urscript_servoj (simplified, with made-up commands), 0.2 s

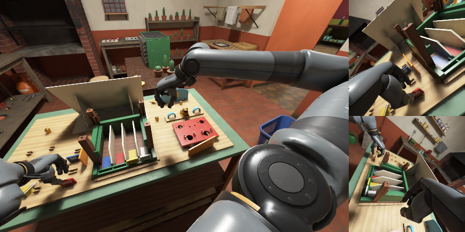R joints 90 118 -81 132 111 -49 -4, 485 -314 244, 4 -1 -100, 82 58 3, 13, tips 17 32 123, 25 62 125, 6 62 125, -13 41 66. L joints 64 72 -77 126 47 -53 61, 554 116 83, 0 1 -100, -93 37 0, 22, tips 16 -27 123, 25 -66 125, 6 -66 125, -13 -40 67. Torso joints 629. Base. Head -39 40. Camera 116 -54 554, 60 -49 -64, -64 -77 0
right: servoj([1.5744, 2.0590, -1.4201, 2.3064, 1.9403, -0.8512, -0.0675])
right: rq_move(220)
right: set_thumb([0.017, 0.032, 0.123])
right: set_index([0.025, 0.062, 0.125])
right: set_middle([0.006, 0.062, 0.125])
right: set_ring([-0.013, 0.041, 0.066])
left: servoj([1.1223, 1.2575, -1.3452, 2.1945, 0.8121, -0.9317, 1.0653])
left: rq_move(196)
left: set_thumb([0.016, -0.027, 0.123])
left: set_index([0.025, -0.066, 0.125])
left: set_middle([0.006, -0.066, 0.125])
left: set_ring([-0.013, -0.040, 0.067])
set_torso([0.629])
set_base([0.000, 0.000, 0.0000])
set_head([-0.6886, 0.6905])

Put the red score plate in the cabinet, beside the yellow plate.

right: servoj([1.5743, 2.0576, -1.4201, 2.3056, 1.9397, -0.8513, -0.0668])
right: rq_move(218)
right: set_index([0.025, 0.062, 0.124])
right: set_ring([-0.013, 0.041, 0.067])
left: servoj([1.0954, 1.2355, -1.3501, 2.1845, 0.7576, -0.9558, 1.1333])
left: set_ring([-0.013, -0.040, 0.066])
set_base([0.000, 0.000, -0.0001])
